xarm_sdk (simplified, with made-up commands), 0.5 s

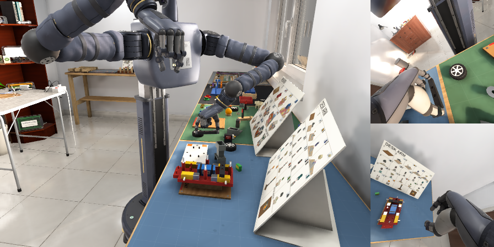R 470 -330 1143, 0 0 -100, 97 26 0, 16, tips 15 25 124, 15 69 126, 6 44 74, -10 40 66, -22 39 59. L 243 50 807, 0 0 -100, 63 78 0, 54, tips 16 0 125, 15 -94 125, 6 -45 63, -10 -42 56, -22 -41 51. Base. Camera 980 -722 1216, -71 62 -33, 66 75 0
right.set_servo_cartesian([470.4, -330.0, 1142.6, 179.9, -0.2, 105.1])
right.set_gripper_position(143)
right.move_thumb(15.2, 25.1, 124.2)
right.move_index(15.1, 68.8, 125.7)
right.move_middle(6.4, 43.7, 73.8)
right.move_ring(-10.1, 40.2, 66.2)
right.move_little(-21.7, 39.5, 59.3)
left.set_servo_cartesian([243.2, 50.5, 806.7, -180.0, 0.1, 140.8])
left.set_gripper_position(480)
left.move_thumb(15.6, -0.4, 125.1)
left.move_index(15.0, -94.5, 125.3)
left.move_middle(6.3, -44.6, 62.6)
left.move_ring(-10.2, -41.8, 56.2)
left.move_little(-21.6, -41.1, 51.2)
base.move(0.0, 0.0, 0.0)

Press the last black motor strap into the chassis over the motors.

right.set_servo_cartesian([470.4, -330.0, 1142.5, 179.9, -0.2, 105.1])
right.set_gripper_position(144)
right.move_thumb(15.2, 25.2, 124.2)
right.move_index(14.9, 68.5, 125.7)
right.move_middle(6.4, 43.8, 74.0)
right.move_little(-21.4, 39.5, 59.4)
left.set_servo_cartesian([269.8, 13.9, 868.1, -179.9, 0.2, 150.8])
left.set_gripper_position(345)
left.move_thumb(17.1, -35.7, 123.0)
left.move_index(17.9, -57.1, 123.3)
left.move_middle(6.3, -44.6, 62.5)
left.move_ring(-10.5, -42.1, 56.0)
left.move_little(-21.1, -41.1, 51.1)
base.move(0.1, 0.0, 0.0)
